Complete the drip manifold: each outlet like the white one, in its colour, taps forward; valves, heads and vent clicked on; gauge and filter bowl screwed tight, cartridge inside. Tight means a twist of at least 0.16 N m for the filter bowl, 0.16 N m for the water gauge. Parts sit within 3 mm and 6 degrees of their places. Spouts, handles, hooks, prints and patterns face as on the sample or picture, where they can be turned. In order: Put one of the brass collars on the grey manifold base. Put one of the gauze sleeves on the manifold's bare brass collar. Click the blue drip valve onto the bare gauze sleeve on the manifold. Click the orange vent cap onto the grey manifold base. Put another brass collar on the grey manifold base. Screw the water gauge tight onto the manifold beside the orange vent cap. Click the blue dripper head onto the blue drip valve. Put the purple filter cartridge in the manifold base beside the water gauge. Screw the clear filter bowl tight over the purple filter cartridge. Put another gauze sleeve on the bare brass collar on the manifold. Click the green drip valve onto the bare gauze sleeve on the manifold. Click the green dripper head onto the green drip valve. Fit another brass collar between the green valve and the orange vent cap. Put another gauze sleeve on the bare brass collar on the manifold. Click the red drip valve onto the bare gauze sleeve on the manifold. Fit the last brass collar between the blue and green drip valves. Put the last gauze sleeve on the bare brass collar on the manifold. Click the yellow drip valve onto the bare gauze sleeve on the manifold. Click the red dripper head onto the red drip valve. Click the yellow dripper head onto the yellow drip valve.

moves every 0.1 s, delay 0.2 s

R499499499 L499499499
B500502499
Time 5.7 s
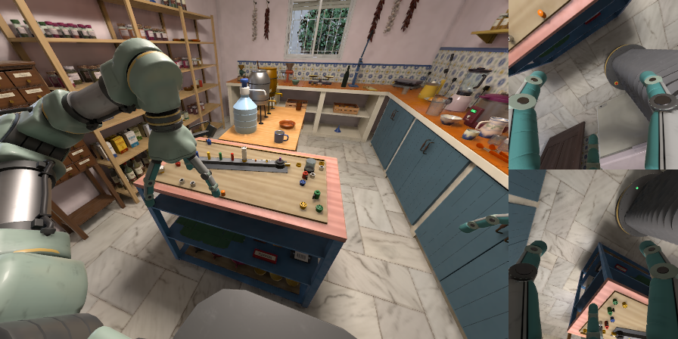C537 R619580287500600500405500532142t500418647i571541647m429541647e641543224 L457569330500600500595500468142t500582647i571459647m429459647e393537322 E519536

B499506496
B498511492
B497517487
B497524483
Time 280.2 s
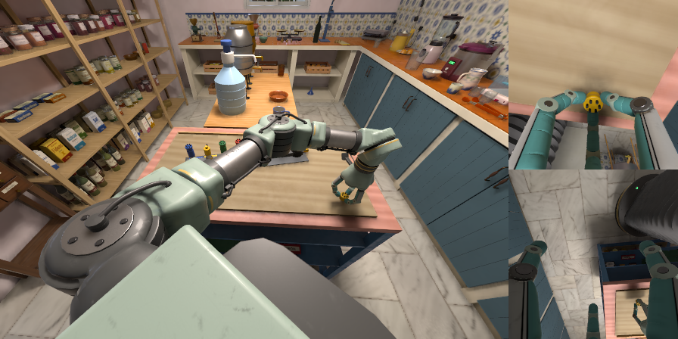C547 R631577245500600500422500563142t500418647i571541647m429541647e630540178 L578628344500600501580499560024t500520646i518490646m483490646e507563346 E539546

L438481524t500492497i490506496m511507495
L437483524500498501500t500490496i489507495m512507494
L437485524i488507494m513508494
L437485524500498501500
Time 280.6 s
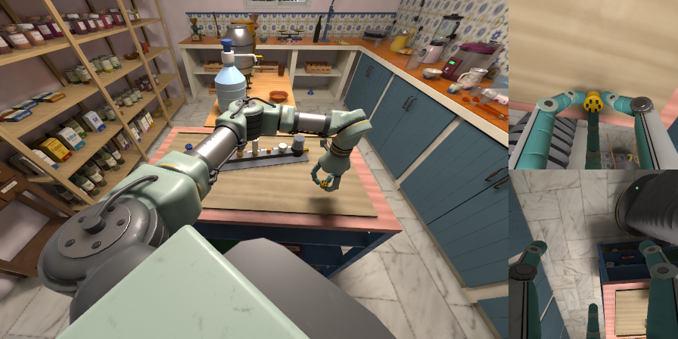C547 R631577245500600500422500563142t500418647i571541647m429541647e631540178 L558620352500600500578500562025t500521646i518490646m483490646e487559356 E539546

L437486523
L437485524499498500500
L437485524
L437485524500498500500
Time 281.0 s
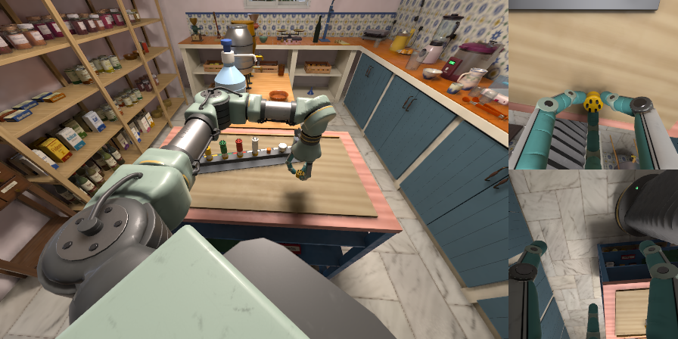C547 R631577245500600500422500563142t500418647i571541647m429541647e631540178 L536615360500600500577500564024t500521646i518490646m483490646e465555360 E539546

L437486524
L438485524
L438486524500498500500
L438485524
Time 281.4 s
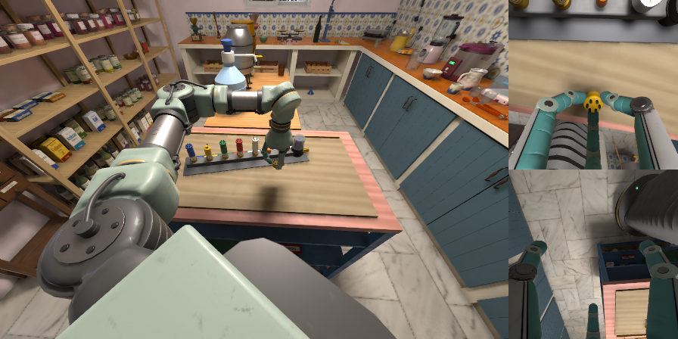C547 R631577245500600500422500563142t500418647i571541647m429541647e631540178 L514611369500600500576500565024t500521646i518490646m483490646e444551359 E539546

L437485524500498501500
L437485524
L438485523500498501500
L438485523
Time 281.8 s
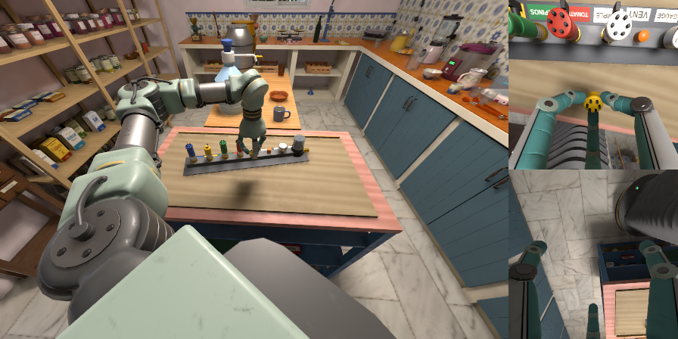C547 R631577245500600500422500563142t500418647i571541647m429541647e631540178 L492606378500600500575500566024t500521646i518490646m483490646e426549354 E539546

L438485524500498500500
L437486524
L438486524500498500500
L439487523
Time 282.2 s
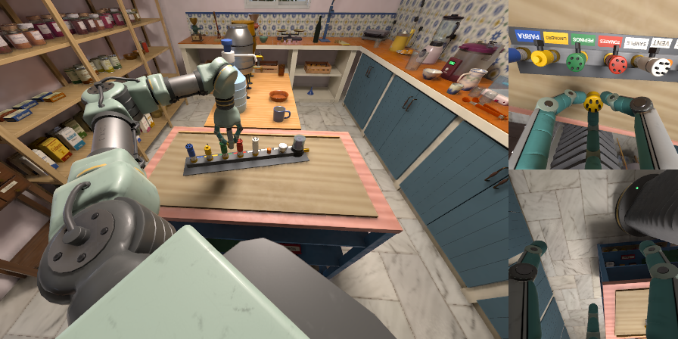C547 R631577245500600500422500563142t500418647i571541647m429541647e631540178 L470601387500600500573500568024t500521646i518490646m483490646e412548347 E539546

L446491520
L456497515500499501500
L474506506
L490513497
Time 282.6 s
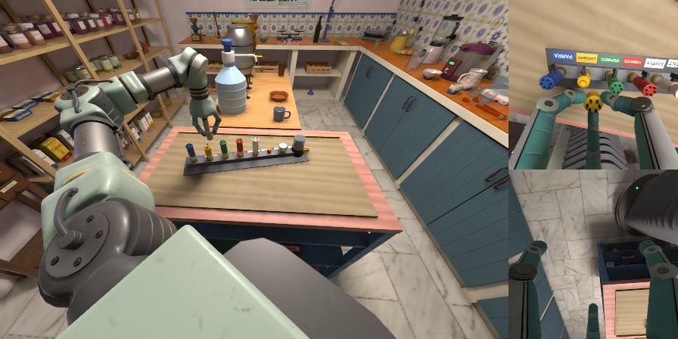C547 R631577245500600500422500563142t500418647i571541647m429541647e631540178 L451598395501600500572500569024t500521646i518490646m483490646e405548342 E539546

L499512494
L501506495501500500500
hold
hold
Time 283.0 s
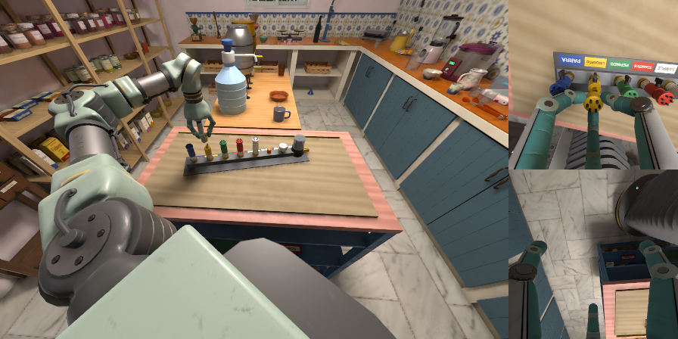C547 R631577245500600500422500563142t500418647i571541647m429541647e631540178 L448602394500600500572500569024t500521646i518490646m483490646e403549341 E539546

hold
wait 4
L502498498
hold
hold
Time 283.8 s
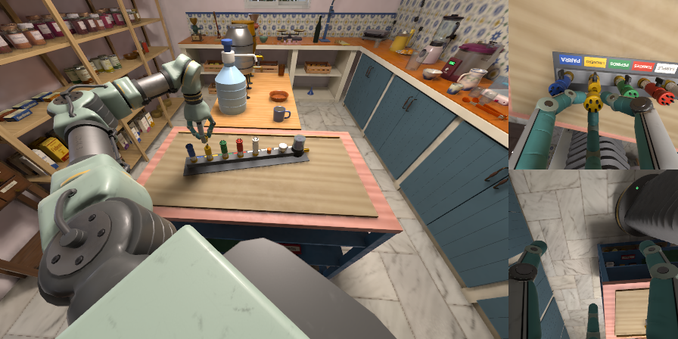C547 R631577245500600500422500563142t500418647i571541647m429541647e631540178 L449602394500600500572500570024t500521646i518490646m483490646e402550341 E539546

hold
hold
L500504498500499500500
L501509497
L501513497
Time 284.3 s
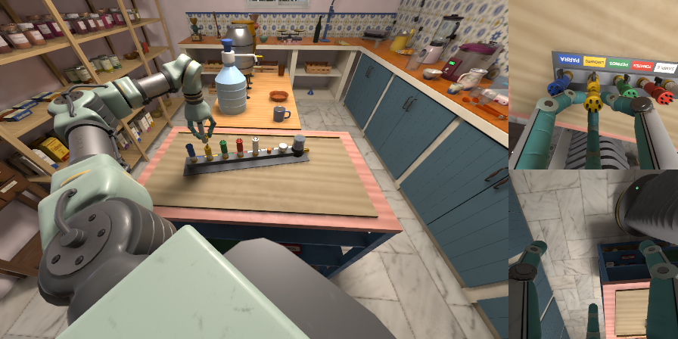C547 R631577245500600500422500563142t500418647i571541647m429541647e631540178 L449602394500600500572500570024t500521646i518490646m483490646e403550341 E539546

L500514498
L499511499
L499508499
L500504499
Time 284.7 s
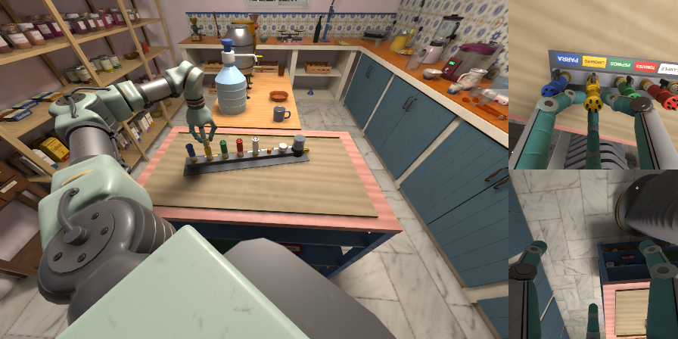C547 R631577245500600500422500563142t500418647i571541647m429541647e631540178 L449608393500600500571500570024t500521646i518490646m483490646e402551341 E539546

hold
hold
hold
L499500499t500481491i478513487m523514486
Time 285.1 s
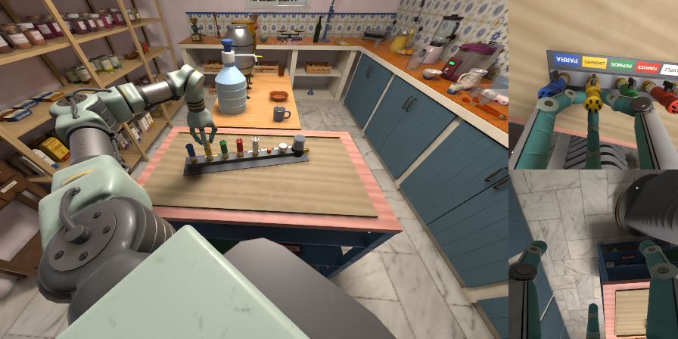C547 R631577245500600500422500563142t500418647i571541647m429541647e631540178 L449609394500600500571500570024t500521646i518490646m483490646e402551341 E539546

L498501500t500470482i466520473m535521472
L498504500t500467478i462522466m539523465
L498507499
L499511499i463523467
L499514499
L499515498
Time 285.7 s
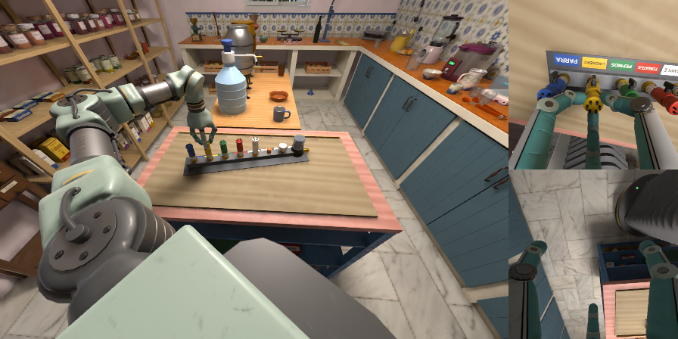C547 R631577245500600500422500563142t500418647i571541647m429541647e631540178 L449610394500600501571500570022t500519645i516490645m484490646e402551341 E539546

L499516498
L499513498
L498512499
L498507499
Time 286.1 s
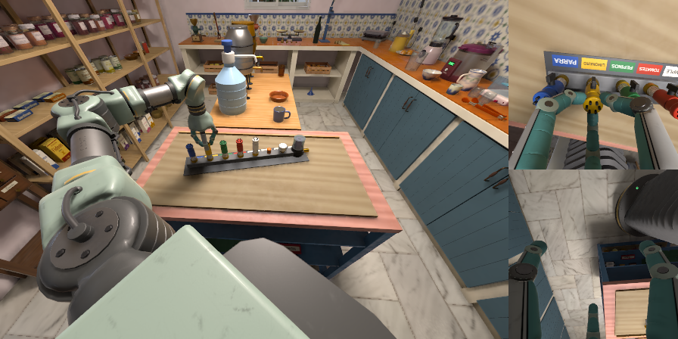C547 R632577245500600500422500563142t500418647i571541647m429541647e631540179 L449612395500600501571499570022t500519645i517490645m484490645e402552342 E539546

L498502499
L498498499
L498496499
L499495498
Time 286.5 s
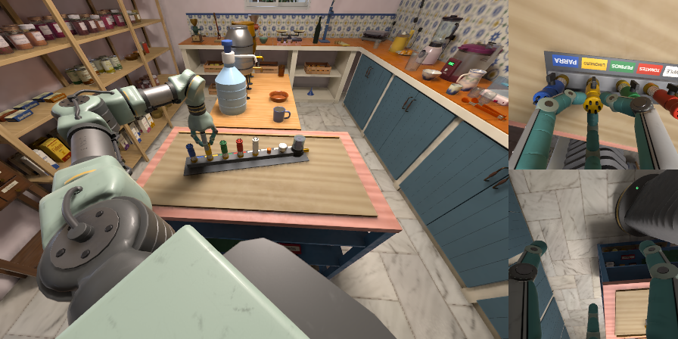C547 R632577245500600500422500563142t500418647i571541647m429541647e631540179 L449611394500600501571500570022t500519645i517490645m484490645e402552341 E539546

L499496498t500470481i464521470m536522468
Lt500475486i470518478m531519476
Lt500472484i467520474m534520473
Lt500469481i464522469m537522468
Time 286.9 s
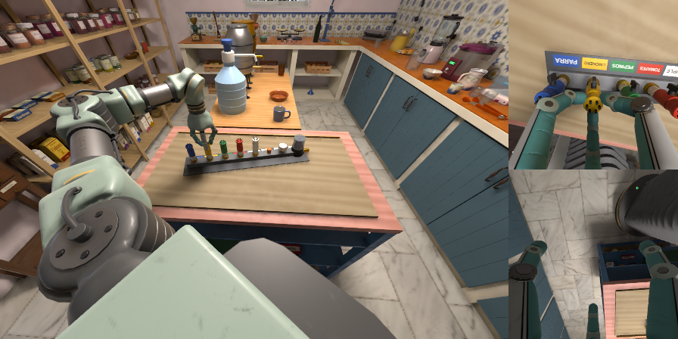C547 R631577245500600500422500563142t500418647i571541647m429541647e631540178 L449611394500600500571500570022t500520645i517490645m484490646e402552340 E539546

Lt500474485i469518477m531518476
L500496498t500491496i488507494m512507494
Lt500501500i501500500m499500500
Lt500502500i502499500m498499500
Lt500503500i502498500m498498500
L500497499t500503499i503498499m497498499
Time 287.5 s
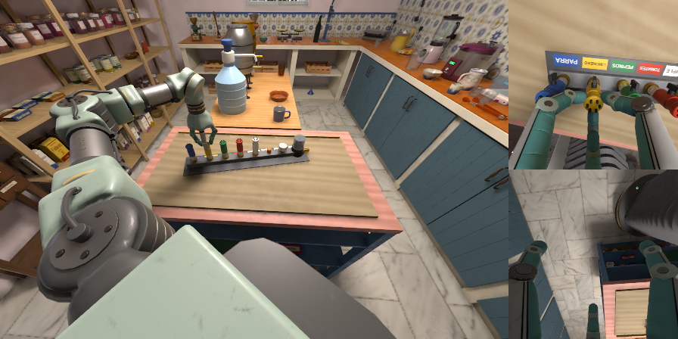C547 R631577245500600500422500563142t500418647i571541647m429541647e631540178 L449611394500600500571500570027t500522646i519489646m482489646e402552340 E539546

Lt500505500i504497500m495497500
Li504498501
Lt500503501i503498501m496498501
L500498499i502499501
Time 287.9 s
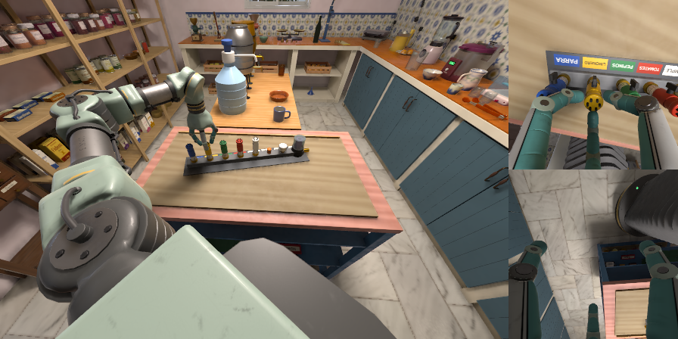C547 R631577245500600500422500563142t500418647i571541647m429541647e631540178 L449610394500600500571500570036t500527646i522487646m478487646e402552341 E539546

L500496498t500505501i505497501m494497501
L500488498t500508500i508496500m492496500
L500478497t500507500
L500462496m496498500
L500450494i502499500
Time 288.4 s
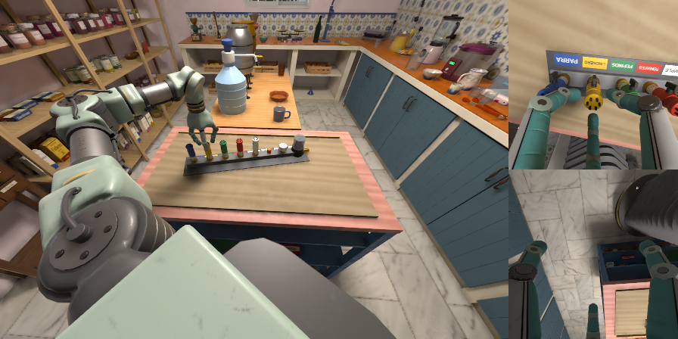C547 R631577245500600500422500563142t500418647i571541647m429541647e631540178 L449608394500600500571500570050t500534647i528484647m471483647e402551341 E539546

L500442492
L501442491
L501451492
L501463493
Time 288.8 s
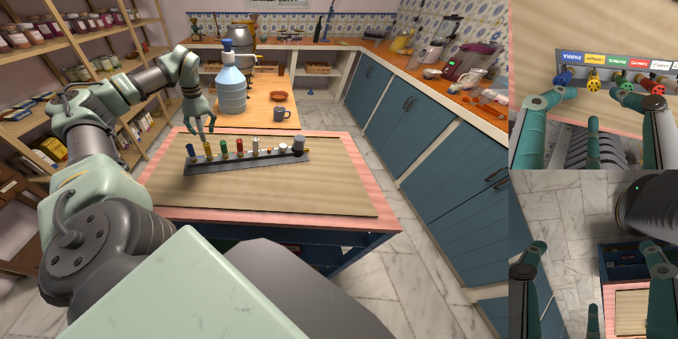C547 R631577245500600500422500563142t500418647i571541647m429541647e631540178 L449591392500600500571500570055t500536646i531482646m469482647e403547341 E539546

L500479495
hold
hold
hold
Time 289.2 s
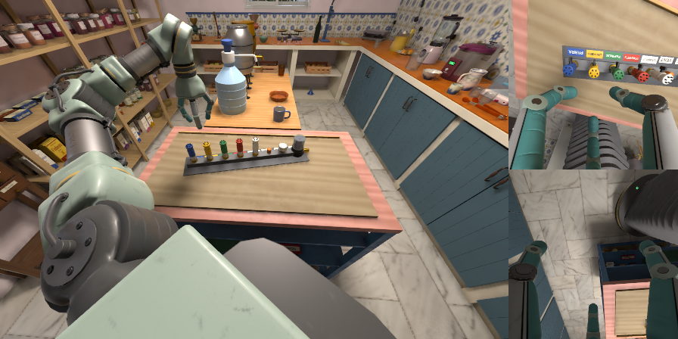C547 R631577245500600500422500563142t500418647i571541647m429541647e631540178 L449580390500600500571500570055t500536646i531482646m469482647e404544341 E539546

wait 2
L508502502t500495500i496502500m505503500
L517507505500502500500
L529514509500504500500i496502500
L537519512500505500500t500499500i499500500m501501500
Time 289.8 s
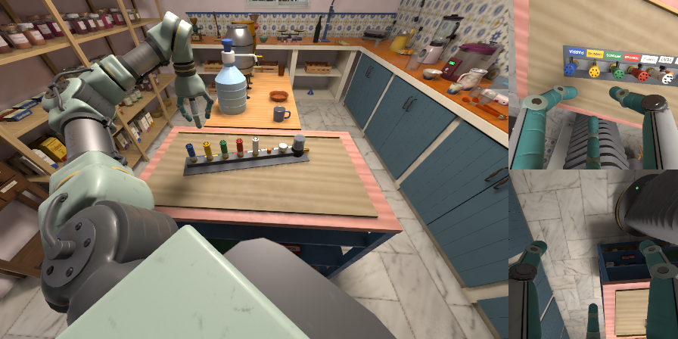C547 R631577245500600500422500563142t500418647i571541647m429541647e631540178 L451580391500600500571500570052t500534646i530483646m471483647e405544343 E539546

L544522514500506500500t500492498i490506497m510506496
L548524515500507500500t500498500i498501500m501501500e537500521
L549525515501507500500t500493498i491506497m510505497
L547526514501507499500t500502501i503499501m497498501
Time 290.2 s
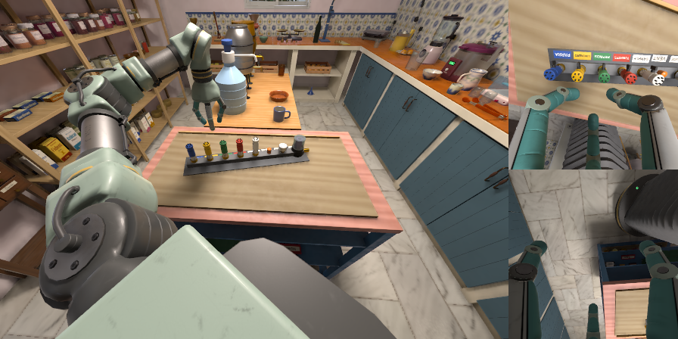C547 R631577245500600500422500563142t500418647i571541647m429541647e631540178 L464587395499600499576501565038t500528646i524486645m477487645e416544349 E539546

L540524512501506499500m497498501
L531523509500505499500
L519521501
L508520495
